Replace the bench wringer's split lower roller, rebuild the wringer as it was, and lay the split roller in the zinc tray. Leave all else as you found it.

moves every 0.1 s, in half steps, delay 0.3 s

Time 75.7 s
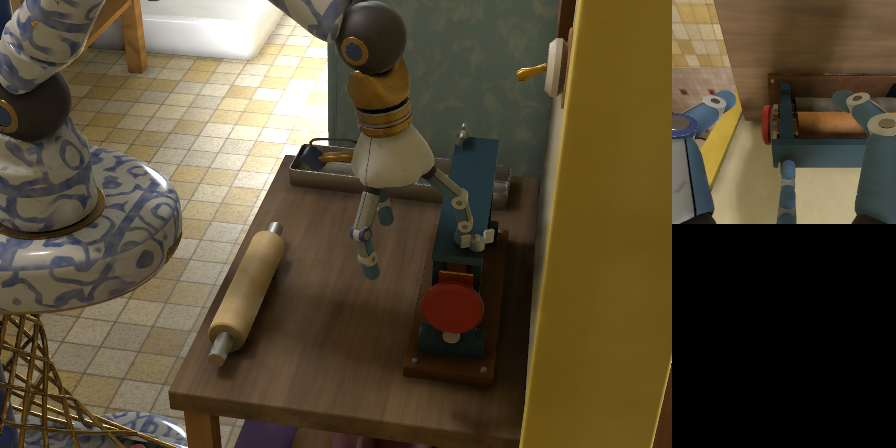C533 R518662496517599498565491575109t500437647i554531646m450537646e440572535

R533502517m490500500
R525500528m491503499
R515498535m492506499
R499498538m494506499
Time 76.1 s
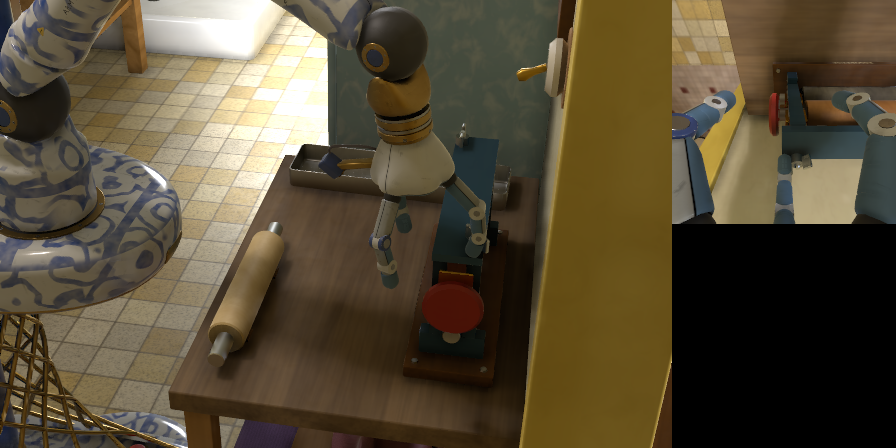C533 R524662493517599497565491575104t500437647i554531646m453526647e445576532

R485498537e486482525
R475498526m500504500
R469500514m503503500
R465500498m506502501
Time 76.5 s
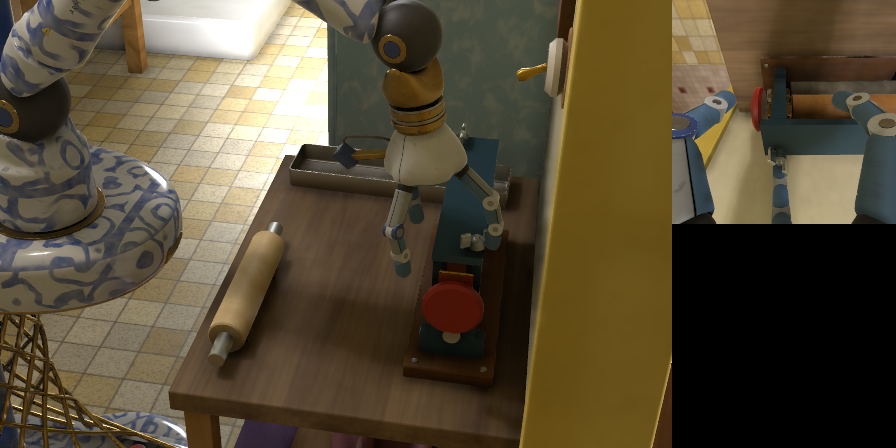C533 R526662499516599497566491575111t500437647i554531646m441527646e446576535

R466498486m509501501
R475500472m510499501
R485500467m510496501
R494500476m508494501
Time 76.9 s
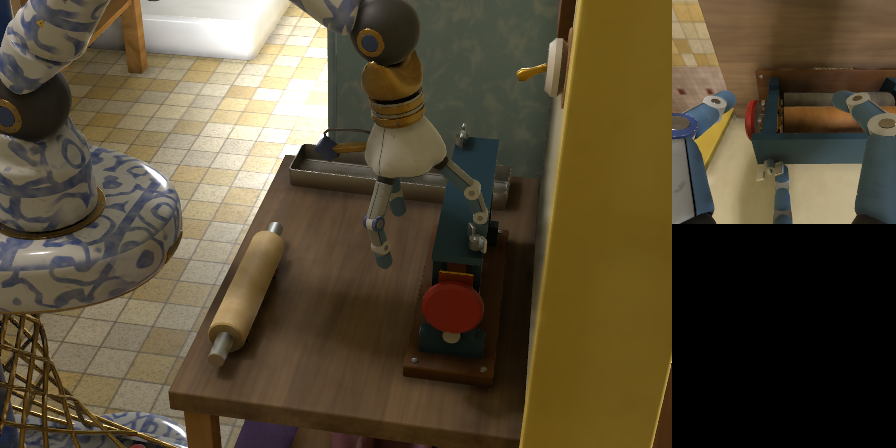C533 R521662502517599497566491575115t500437647i554531646m437534645e441572538

Rm505495501
Rm502496501
hold
R503500496m498497501
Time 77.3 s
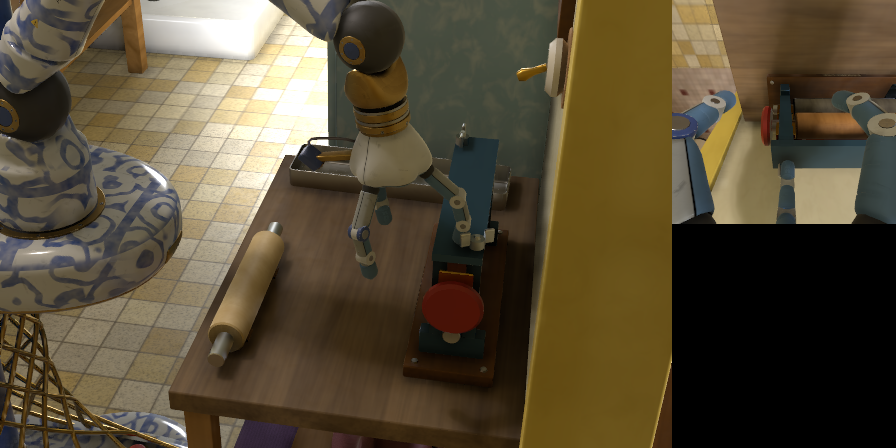C533 R517662497517599498565491575109t500437647i554531646m449536646e439572536

R509500487m497497501
R517500476m496497500
R527500477m494497500
R534502487m493497499
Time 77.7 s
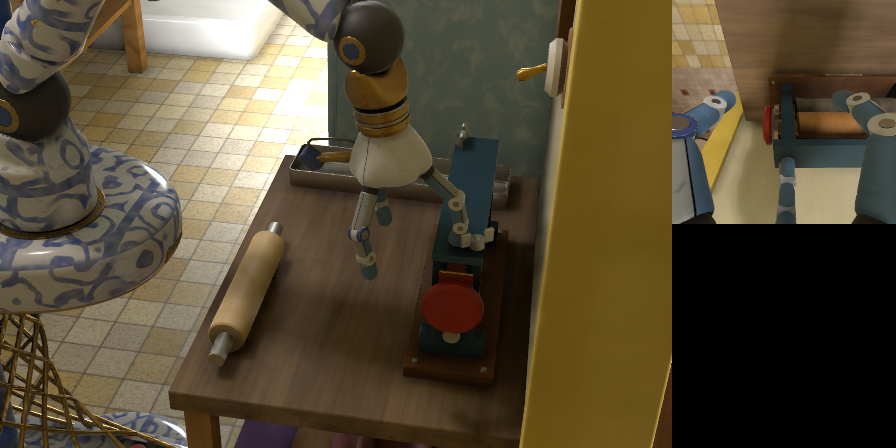C533 R517662497517599497565491575107t500437647i554531646m452534647e440572536

R535502502m491498499
R533500517m492501499
R523498528m493503499
R513500534m495503499
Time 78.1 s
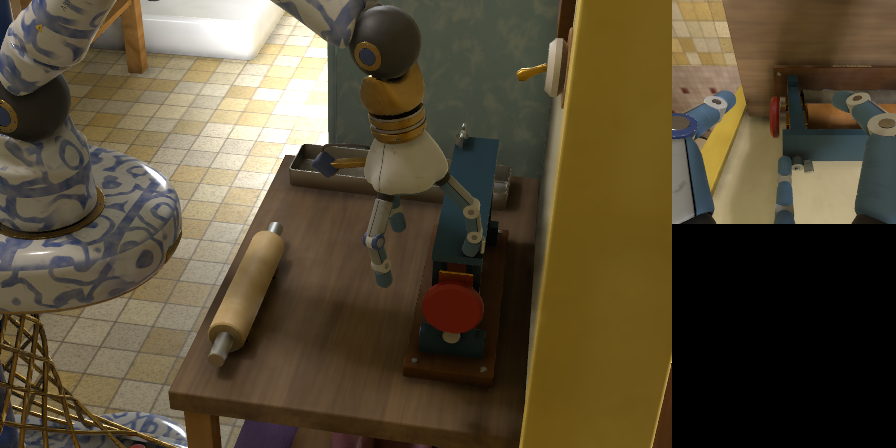C533 R522662493517599497565491575106t500437647i554531646m450528647e444575533

R496500536
R485500532m500506500
R474498524
R466498513m505505500
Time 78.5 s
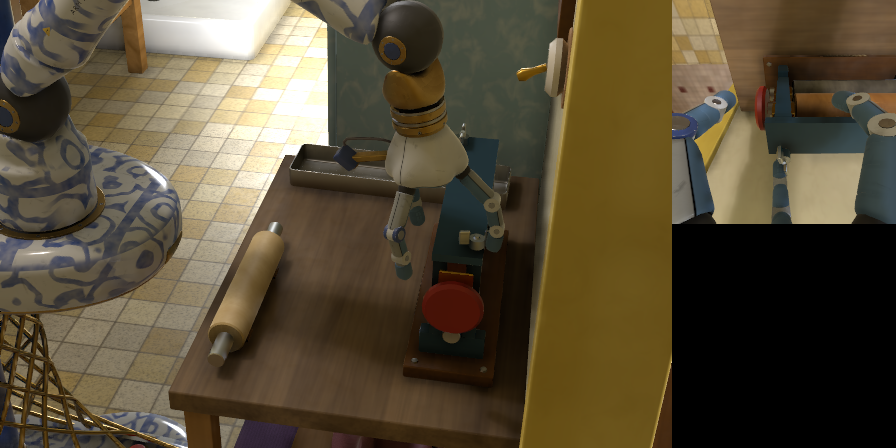C533 R527662497517599497566491575110t500437647i554531646m442526646e447577535

R462498497m507502500
R467498483m508500501
R477500472m508498501
R487500466m508496501
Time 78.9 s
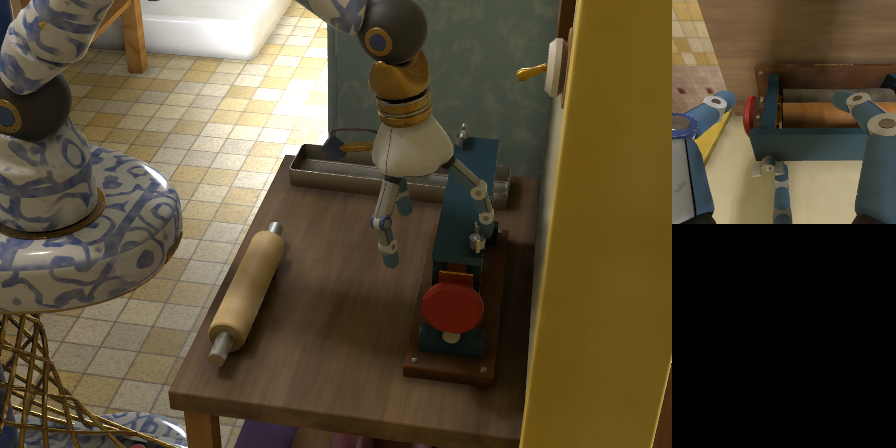C533 R522662503517599497566491575115t500437647i554531646m438533646e442573538

R502500463m506494501
R514500466m504495501
R527500473
R533502485m498497501
